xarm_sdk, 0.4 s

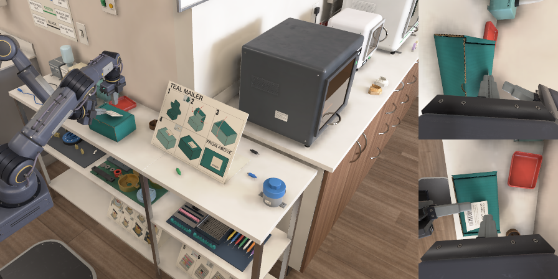R 627 -31 1011, 2 14 -99, 100 6 3, 0. L 570 -4 976, 88 5 -47, 47 3 88, 0. Base. Camera -254 -1287 1937, 62 49 -62, 62 -79 -1
right.set_servo_cartesian([626.7, -31.1, 1011.2, 178.1, -8.2, 93.8])
right.set_gripper_position(0)
left.set_servo_cartesian([570.4, -4.0, 976.3, 118.1, 0.1, 93.6])
left.set_gripper_position(0)
base.move(0.0, 0.0, 0.0)

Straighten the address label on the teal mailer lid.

right.set_servo_cartesian([622.5, -25.0, 959.0, 177.5, -11.8, 93.9])
left.set_servo_cartesian([570.7, -3.6, 964.0, 118.1, 0.1, 94.0])
base.move(0.1, -0.1, 0.0)
